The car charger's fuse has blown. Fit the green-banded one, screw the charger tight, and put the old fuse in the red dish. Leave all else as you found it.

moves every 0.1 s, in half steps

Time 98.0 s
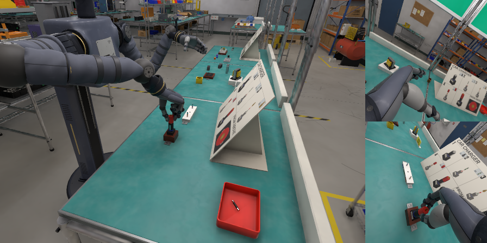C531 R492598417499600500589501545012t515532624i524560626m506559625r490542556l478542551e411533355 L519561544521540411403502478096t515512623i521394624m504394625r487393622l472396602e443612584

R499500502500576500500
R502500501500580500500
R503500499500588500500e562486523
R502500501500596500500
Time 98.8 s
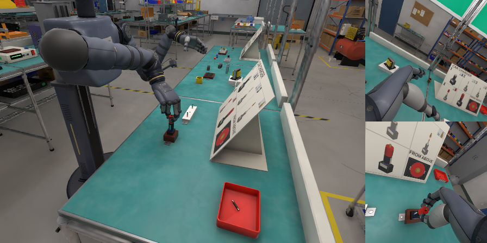C531 R493598417500600501569500428012t515533624i524560626m506559625r489543556l478542551e439528368 L519561544521540411403502478096t515512623i521394624m504394625r487393622l472396602e443612584

R499500502499570502500t501503499i499498499m500499499
R497500501498524504500t500499500i500501500m500501500
R498500499499468502500t500498500i500502500m500502500
R498500499499422502500t500497500i500503500m500503500
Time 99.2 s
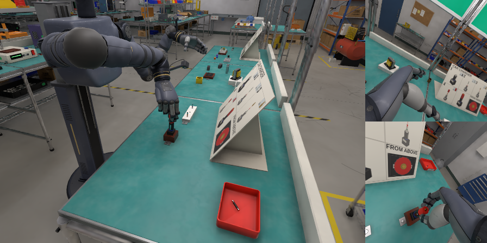C531 R493598417500600500544500410015t515531624i524562626m506560625r489543556l478542551e444528372 L519561544521539411403502478096t515512623i521394624m504394625r487393622l472396602e443612584

R496500498500400500500t500496500i500504500m500504500e419502445
R498500499500396500500t500494500i500507500m500508500r500498504l501498503
R500500500500396500500t500496500i500505500m500506500l501497504
R500500500500398500500r500498507l500499504e404516456
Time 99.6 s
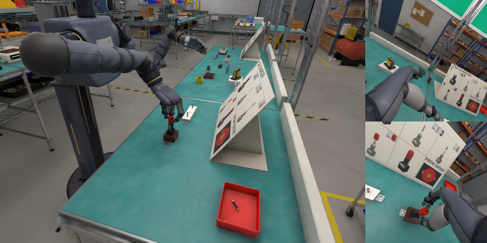C531 R493598417499600500593501463028t514525624i524568626m506567625r490541559l479540553e426530361 L519561544521540411403503478096t515512623i521394624m504394625r487393622l472396602e443612584

R498500499501404498500r500500504l500499502
R500498500503412499500r500500502l500500502e435502478
R500500500502418501500r500500502
R501500498502426501500l500500502
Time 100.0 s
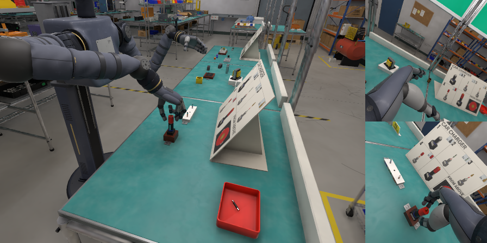C531 R492598417499600499598501521029t514525624i524569626m506568625r490541562l478540556e413531356 L519561544521540411403502478096t515512623i521394624m504394625r487393622l472396602e443612584

R501500498503430499500r500500502
R503498499503430499500r500500502l500500502e501516498
R503498499501430498500l501500502e510536498
R500500500501428498500e518548499
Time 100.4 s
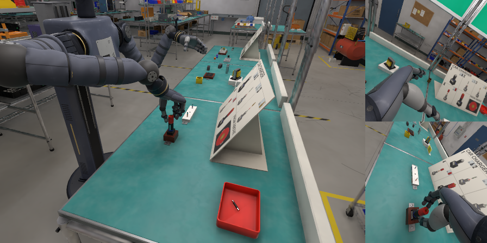C531 R493598417500600499570501572029t514525624i524569626m506568625r490541565l478540558e413535355 L519561544521539411403502478096t515512623i521394624m504394625r487393622l472396602e443612584

R498502499500422500500
R500500500500410500500l500499501
R502500501500402500500
R501500503500398500500
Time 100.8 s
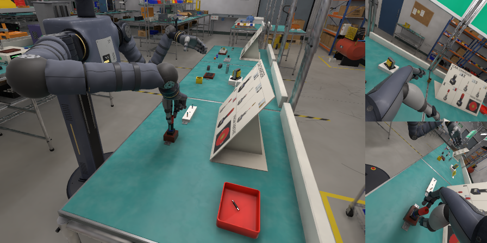C531 R492598417500600500513500599029t514524624i524569626m506568625r490541566l478539560e423541358 L519561544521540411403503478096t515512623i521394624m504394625r487393622l472396602e443612584

R500500500500396500500
R500500500500396500500e585504546
R500500500497396501500e582492551
R500500500497396501500e576482555
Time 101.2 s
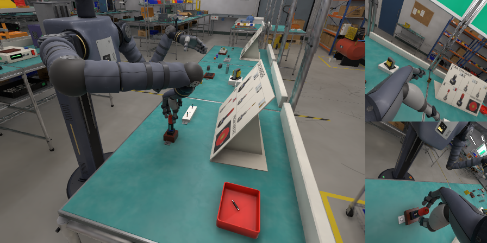C531 R492598417500600501449499586029t514524624i524569626m506568625r490541566l478539560e440542367 L519561544521540411403502478096t515512623i521394624m504394625r487393622l472396602e443612584

R500500500498396499500t501505500i499494500m500495500 Le500500500
R501500498498396499500
R501500498496418498500t500505500i500494500e543484541
R499502497496460500500t500504500i500494500m500495500
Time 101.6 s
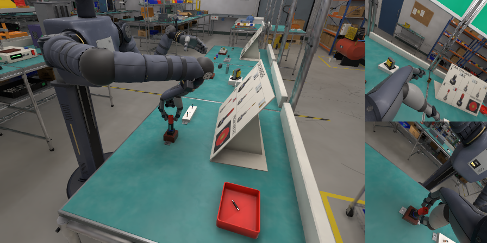C531 R492598418500600502404500528020t515529624i523564626m506564625r490541566l478539560e451539377 L519561544521540411403502478096t515512623i521394624m504394625r487393622l472396602e443612584

Rt500504500i500494500m500495500
Rt500502500i500493499m500495500
Rt500499500i500499499m500495500
R500500500500500500500t501505499i499496499m500499500
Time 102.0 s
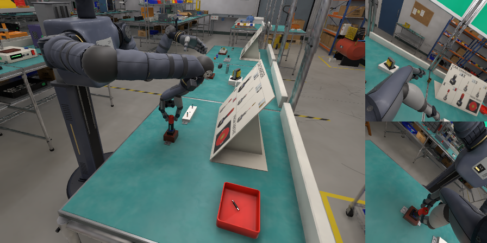C531 R492598417500600500402500519015t515529625i524559626m506559626r490541566l478539560e452538378 L519561544521540411403502478096t515512623i521394624m504394625r487393622l472396602e443612584

Rt501512497i499495499m500499499r500500499l501501498
R500500500500524500500t501513496i499494498m500499498r500500497
R501502498500568500500t501511497m500497498l501501497
R501502498500602500500t502511497i498492497m500494497r500500497e448502454
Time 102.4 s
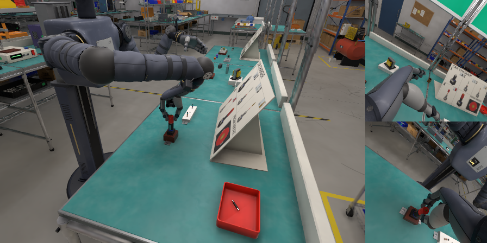C531 R493598417500600500408500540013t514532624i524560626m506560625r490541563l479540558e449539375 L519561544521539411403502478096t515512623i521394624m504394625r487393622l472396602e443612584

R499500497500612500500m500494498r500500497l501500498
R498500499501614498500t503513497i498491498m500494498l500500498
R500500500501614498500t503514496i498491497r500500497l500500498e413500445
R500500500501614498500l500500498
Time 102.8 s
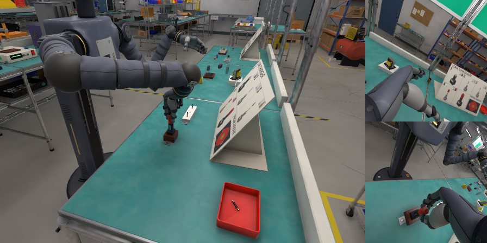C531 R493598417500600499468501595012t514532624i524559626m507559625r490541560l479540555e434539363 L519561544521539411403502478096t515512623i521394624m504394625r487393622l472396602e443612584

R500500500501614498500r500501497l500501498
R498500499501608498500e414488467
R498500499503596499500m499494497r500501498l500501498e431474479
R500500500501588498500
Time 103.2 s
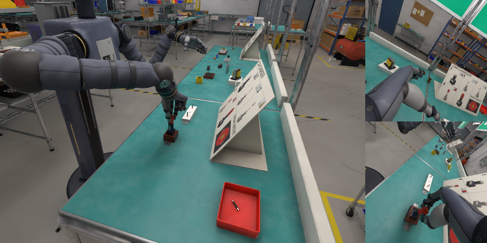C531 R493598417499600499543501590012t515532624i524559626m506559625r490542558l478541553e417536356 L519561544521539411403502478096t515512623i521394624m504394625r487393622l472396602e444612584

R500500500500580500500
R499500502501572498500m500495498r500501499l500501499
R499500502501570498500e486482498
R499500502500570500500
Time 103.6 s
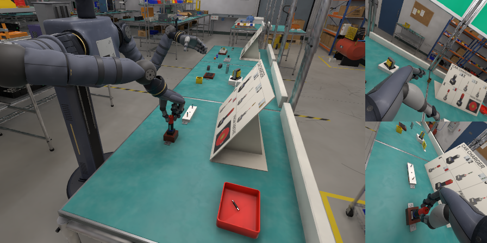C531 R492598417500600500584500554012t515532624i524559626m506559625r490542557l478542551e411533355 L519561544521540411403502478096t515512623i521394624m504394625r487393622l472396602e443612584

R499500502500572500500
R500500500500572500500
R502500501500578500500e539490510
R502500501500588500500
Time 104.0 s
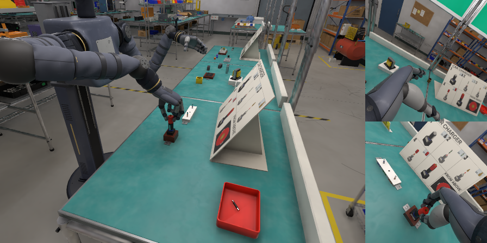C531 R492598417499600500599501511012t515532624i524559626m506559625r490542556l478542551e416531357 L519561544521540411403502478096t515512623i521394624m504394625r487393622l472396602e443612584

R502500501500598500500e583480534
R502500501500606500500
R502500501497612501500e611482561
R500500500499614502500
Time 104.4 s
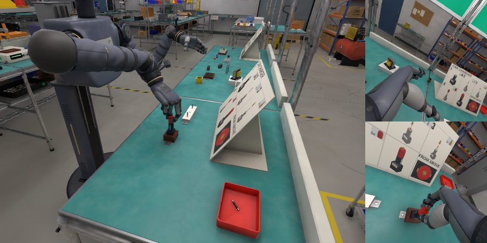C531 R493598417500600501575500433012t515532624i524559626m506559625r490542556l478542551e435528366 L519561544521540411403502478096t515512623i521394624m504394625r487393622l472396602e443612584

R500500500499604502500t502510497i499493498m500496498e585498561
R497500501499566502500t501503500i500498500m500499500
R497500501498518504500t500499500i500501500m500501500
R498500499499462502500t500498500i499502500m500502500
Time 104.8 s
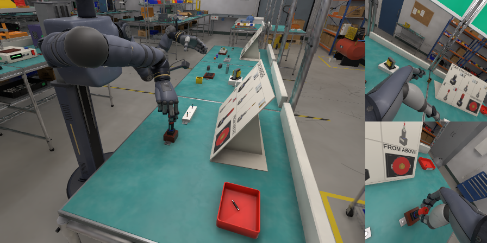C531 R493598417500600500535500407014t514530625i525560626m506559625r490542556l478542551e446528373 L519561544521540411403502478096t515512623i521394624m504394625r487393622l472396602e443612584

R501502498500420500500t500497500i499504500m500504500
R498500499500400500500t500496500i500505500m500505500e420500448
R498500499500396500500t500494499i500508499m500507500r500499504l500500503
R497498501500396500500t500497500i500506499l501498505
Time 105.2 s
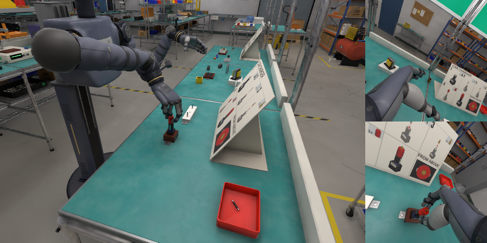C531 R493598417499600500585500448024t514526625i524566626m506565625r490542557l478542552e431528363 L519561544521539411402502478096t515512623i521394624m504394625r487393622l472396602e443612584

R498500499500398500500m500504500r500497504l501497504e404516456
R500500500501406498500i500501500r500499505l501498504
R500500500503414499500t501500500r500499505l500500502e439504480
R500500500502420501500r500501503l500500502
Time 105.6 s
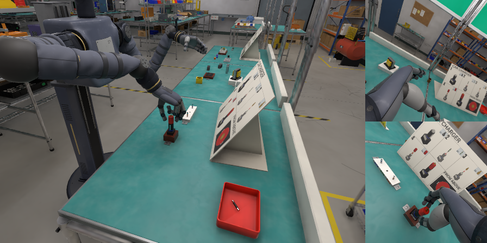C531 R492599417499600499599501514029t514525625i524569625m506569625r490540564l479539557e415531356 L519561544521540411403502478096t515512623i521394624m504394625r487393622l472396602e443612584

R501498498500426500500r500500502l500500502
R501498498501430498500
R503498499503432499500r500500501e501516498
R503498499503430499500e510536498
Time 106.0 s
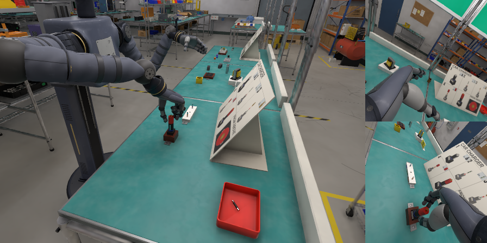C531 R492598417500600499578501562029t515525624i524569625m506569625r490540566l478539559e412532355 L519561544521539411403502478096t515512623i521394624m504394625r487393622l472396602e443612584

R502500501500428500500e522546501
R500502500500422500500
R500500500500410500500
R500498500500402500500
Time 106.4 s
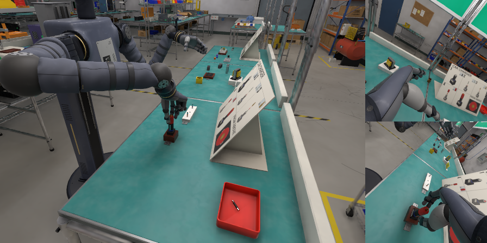C531 R493598417500600499531501595029t515525624i524569625m506569625r490540566l478539559e419539357 L519561544521540411403502478096t515512623i521394624m504394625r487393622l472396602e444612584

R499500502500398500500
R499502502500396500500
R500502500500396500500e587500546
R500500500499396502500 Le494496498
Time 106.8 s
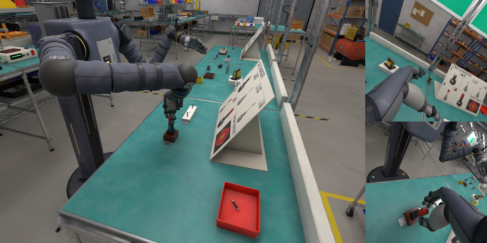C531 R492598417501600501458500591029t515525624i524569625m506569625r490540566l478539559e436542364 L519561544521540411403502478096t515512623i521394624m504394625r487393622l472396602e444613584

R500498500497396501500
R500500500498396499500t500505500i500495500m500496500e570490554
R501502498498396499500
R501500498496418498500t500505500i500495500m500496500
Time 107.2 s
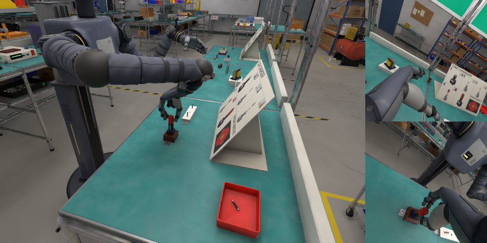C531 R492598417500600502407500536023t515528625i524566625m506566625r490540566l478539559e450540375 L519561544521540411403502478096t515512623i521394624m504394625r487393622l472396602e443612584

R501500498496460500500t500505500i500495500m500495500
Rt500504500i500495500
Rt500505500i500495500m500495500
Rt500500499i500499500m500495500
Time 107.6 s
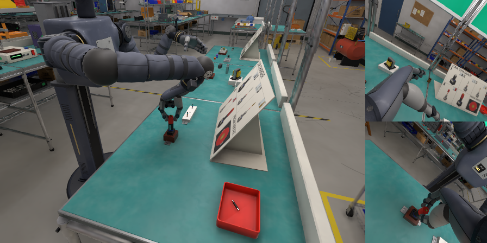C531 R492598417500600500402500519015t515531625i524561626m506561625r490540566l478539559e452540377 L519561544521540411403502478096t515512623i521394624m504394625r487393622l472396602e443612584

R500500500500504500500t500502499i499498499m501500500
R500502500500540500500t500507498i499496499m500499499e483498484
R500502500500584500500t501513497i499494498m500498498r500500497l501500498
R499500497500608500500m499496498e438506447
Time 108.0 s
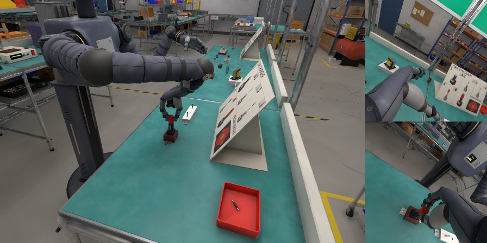C531 R493598417500600500412500547013t514532624i524560626m506561625r490540565l479539559e448540374 L519561544521539411403502478096t515512623i521394624m504394625r487393622l472396602e443612584

R499500497501614498500t502512497i499494498m500495498r500500497l501500497
R498500499501616498500t503512497i499493498m500494498r500500497e414500441
R499500502500614500500t503513496r500500497l500500498 Le502502501
R500500500500614500500i498493498r500500497l500500498e407494453
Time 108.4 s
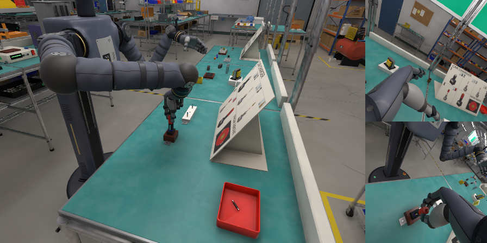C531 R493598417500600499476501597012t514533624i525560625m507561625r490540561l479539556e432540362 L519561544521540411403503478096t515512623i521394624m504394625r487393622l472396602e442612583

R500500500501614498500m499494497r500500497l500501498
R500500500502604496500t503513496l500501498e421480472
R498500499501592498500r500501497l500501498
R500500500501584498500
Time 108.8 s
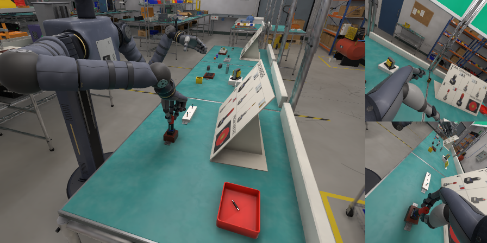C531 R492598417499600499549501587012t514533624i524560626m506560625r490540558l479541553e416537356 L519561544521539411403502478096t515512623i521394624m504394625r487393622l472396602e443612584

R499500502501578498500e465484491
R499500502503572499500t503513496r499501499l500501499
R499500502502570501500e492482499
R500500500500572500500
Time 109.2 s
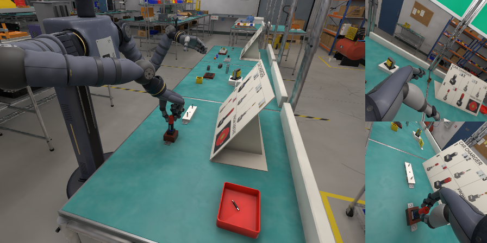C531 R492598417499600500587501549012t514533624i524560626m506560625r490542557l478541552e411534355 L519561544521540411403503478096t515512623i521394624m504394625r487393622l472396602e443612584

R502500501498576499500m500495498r500502499l500500499
R502500501500578500500e535490511
R502500501500586500500
R503500499500594500500
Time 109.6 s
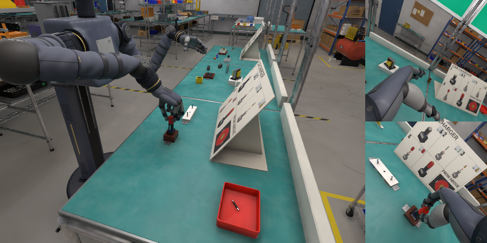C531 R492598417499600500600501493012t515533624i524560626m506560625r490543556l478542551e418532357 L519561544521540411403502478096t515512623i521394624m504394625r487393622l472396602e443612584

R502500501500604500500e593484538
R502500501498610499500
R500500500497614501500e606486561
R500502500499612502500t503511497
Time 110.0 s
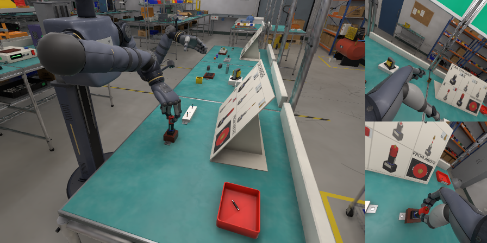C531 R493598417501600501566500425012t515533624i524560626m506560625r490543556l478542551e438530367 L519561544521540411403502478096t515512623i521394624m504394625r487393622l472396602e443612584

R500500500499584502500t501505499i500497499m500498499
R499500502498540504500t500499500i500501500m500501500
R498500499498484504500t500498500i500502500m500502500e494492498
R498500499499432502500t500497500i500503500m500503500
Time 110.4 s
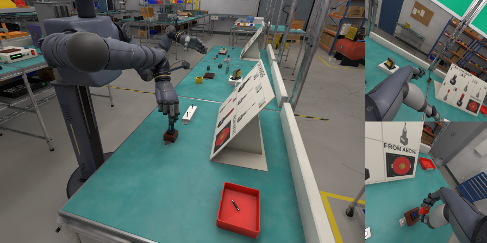C531 R493598417500600500540500408016t514531625i524562626m506562625r490543556l478542551e445530372 L519561544521540411403502478096t515512623i521394624m504394625r487393622l472396602e443612584

R498500499500404500500t500497500i500504500m500504500
R498500499500396500500t500494500i500507500m500506500r500499502l500499501e409502443
R498500499500396500500i500505500r500498506l501498506
R499500502502396501500t501497500r500498504l500499504
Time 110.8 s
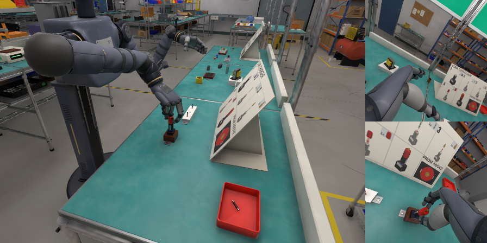C531 R493598417499600500586500449025t514527625i524567626m506567625r490543557l478541551e428530361 L519561544521540411402502478096t515512623i521394624m504394625r487393622l472396602e443612584

R500500500503402499500r500497504l501499503
R499500497501410498500r500498504l500500502e428500475
R499500497501416498500
R502498501503422499500
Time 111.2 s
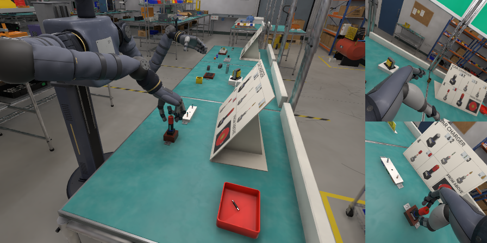C531 R492599417499600499597501524029t515525625i524569626m506568625r490539564l478540557e413532356 L519561544521540411403503478096t515512623i521394624m504394625r487393622l472396602e443612584

R502498501502428501500r500500502l501500502
R503498499501430498500
R503498499501430498500r500501501e509522500
R501500498500430500500r500501501l500500501e514544497
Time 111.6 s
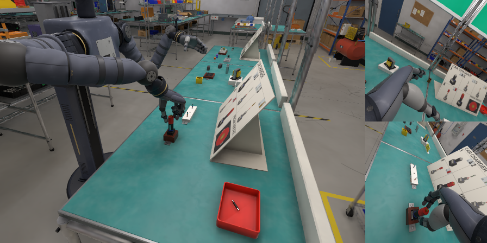C531 R493598417500600499572501569029t515525625i524569626m506568625r490539565l479540558e412534355 L519561544521540411403502478096t515512623i521394624m504394625r487393622l472396602e443612584

R500502500502424501500e531548505
R498502499502410501500 Le500500500
R500498500500400500500e566524520
R501498503500396500500
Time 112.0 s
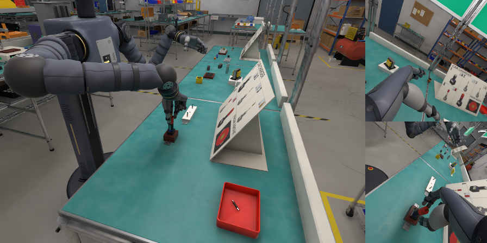C531 R493598417500600499517501599029t515525625i524569626m506568625r490540566l479540559e422541358 L519560544521540411403503478096t515512623i521394624m504394625r487393622l472396602e443612584

R499504502500396500500e584512538
R502500501500396500500
R503498499498396499500
R500500500498396499500e577488553 Le498500499
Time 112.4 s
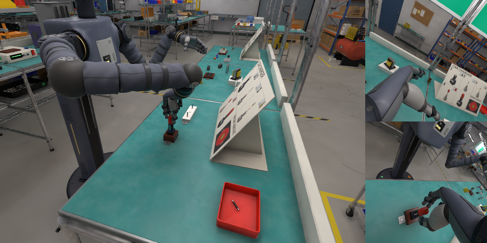C531 R493598417501600501444500583029t515525625i524569626m506568625r490540566l479540559e439543366 L519561544521540411403502478096t515512623i521394624m504394625r487393622l472396602e443612584

R498500499497396501500t500506500i500494500m500496501
R500498500497396501500e560482552
R501500498498412499500i500493500m500495500e543480541
R501500498496452498500t500505500i500493500m500494500
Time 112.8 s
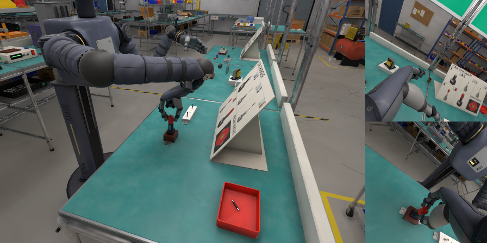C531 R492598418500600502405500532020t515530625i524564626m506565626r490540566l479540559e451540376 L519561544521540411403502478096t515512623i521394624m504394625r487393622l472396602e443612584

Rt500505500i500494500m500494500
R499500497497498501500t500500499i499498500m500494500
R501500498t500500499i499499499m500494499
Rt500507498i499495498m500498498
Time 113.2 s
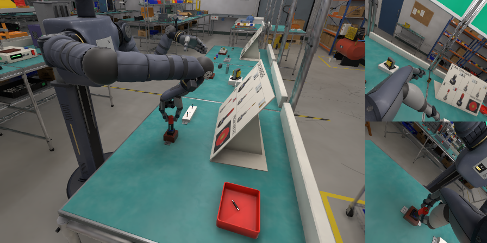C531 R492598417500600500402500519015t515529625i524560626m506558626r490540566l479540559e452539377 L519561544521540411403502478096t515512623i521394624m504394625r487393622l472396602e443612584

R500500500500504500500t501513497i499493498m500498498r500500498l500500499
R500500500501536498500t501517496i499492498m500497498r500500497l501500497
R501500498501578498500m500495498e461502464
R499500497500602500500t502515496i498491497m500493497r500500497 Le502502501
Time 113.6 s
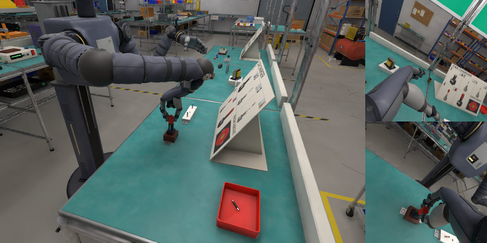C531 R493598417500600500411500545012t514533624i524559626m506560626r490540564l479540557e449540374 L519561544521540411402502478096t515512623i521394624m504394625r487393622l472396602e442612583

R498500499500608500500t503516495i498489496m500492496r500500497l500500498e434502447
R500500500500608500500t503518494m500491496l500500498
R500500500501610498500t504519494r500500497l500500498e414494447
R498500499501610498500r500500497l500501498
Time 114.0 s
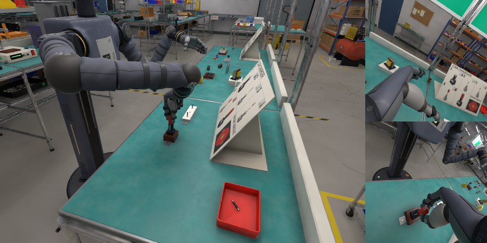C531 R493599417500600499469501595011t514533624i525559626m507559625r490540561l479540554e434540363 L519561544521539411403502478096t515512623i521394624m504394625r487393622l472396602e443612583

R498500499501608498500l500501498
R500500500503602499500e420488469
R500500500503596499500r500501498l500501498 Le500500500
R500500500501588498500
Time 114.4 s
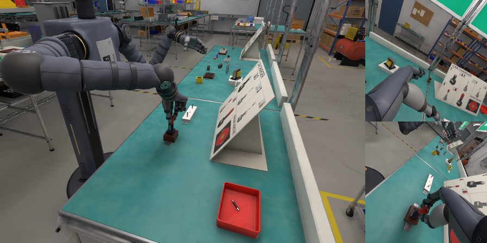C531 R493599417499600499543501590011t514533624i525559626m507559625r490540558l478541552e417537356 L519561544521539411402502478096t515512623i521394624m504394625r487393622l472396602e444612584

R499500502501580498500
R497500501500574500500t505519494r499501499
R500500500500570500500e487482499
R500500500500570500500
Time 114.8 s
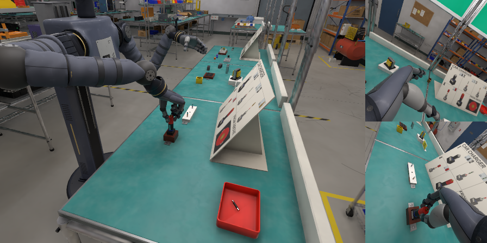C531 R492599417499600500584501554011t515533625i525559626m507559625r490541556l478541551e411534355 L519561544521540411403502478096t515512623i521394624m504394625r487393622l472396602e443612584

R499500502500570500500i497489496r500502499
R500500500500574500500
R502500501500582500500e546490515
R502500501500590500500
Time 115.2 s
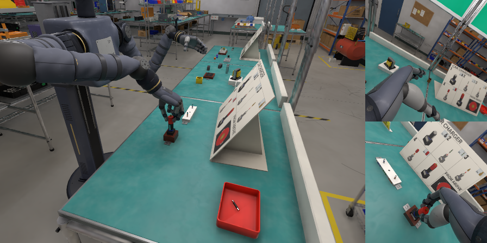C531 R492599417499600500600501503011t515533625i525559626m507559625r490543556l478541551e416532356 L519561544521540411403502478096t515512623i521394624m504394625r487393622l472396602e443612584

R502500501498584499500
R502500501498574499500e572486531
R500500500500568500500
R500500500499568502500
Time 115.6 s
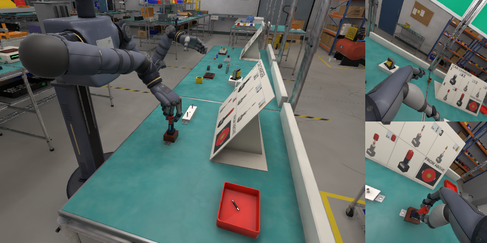C531 R492599417501600501586500449011t514533624i525559626m507559625r490543556l478541551e430530362 L519561544521540411403502478096t515512623i521394624m504394625r487393622l472396602e443612584

R500500500499568502500e566492539
R500500500499568502500t508519493m499491496
R501500498499566502500
R500500500499564502500e549500537
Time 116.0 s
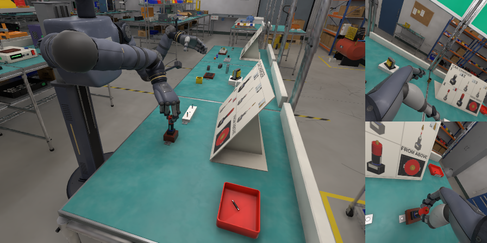C531 R493599417500600501552500414011t512533624i525558626m507560625r490543556l478541551e442530370 L519561544521540411403502478096t515512623i521394624m504394625r487393622l472396602e443612584

R500500500499542502500
R500500500500518500500t512519494
R498500499500504500500
Rt509519494i497492497m499488495
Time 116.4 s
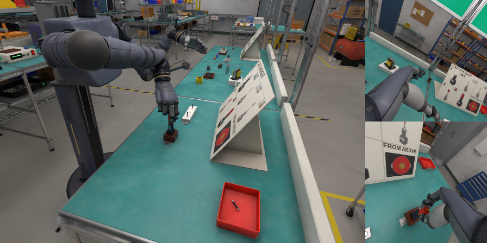C531 R493599417500600500535500406011t514533624i525557625m507561626r490543556l478541551e446529373 L519561544521540411403502478096t515512623i521394624m504394625r487393622l472396602e443612584

R500500500500502500500
R500500500500520500500e512496512
R500500500500540500500e524484526
R500500500500550500500e526476531
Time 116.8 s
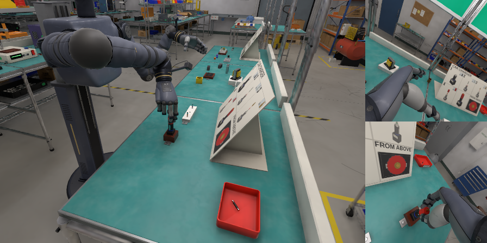C531 R493599417500600500521500402010t516533625i524556625m506561626r490543556l478541551e448528376 L519561544521540411403502478096t515512623i521394624m504394625r487393622l472396602e443612584

R498500499499550502500e525476533
R498500499499534502500t499512496i500498500
Rt493506497i500497499m500493497
R498500504t493506497
